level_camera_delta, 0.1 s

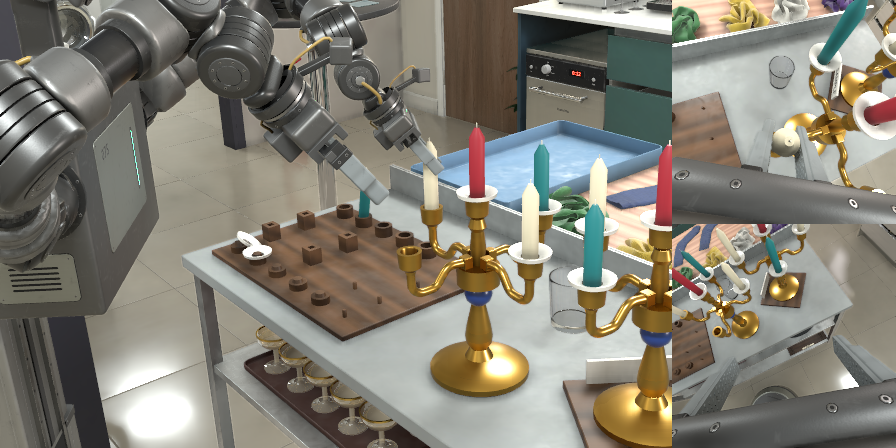R -3 364 1023, 56 78 28, 35 8 -93, 110. L 133 537 1528, 60 80 2, 3 0 -100, 24. Camera 889, -3 39 92, 100 7 0

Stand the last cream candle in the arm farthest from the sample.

R500499501 L500499501501500501514
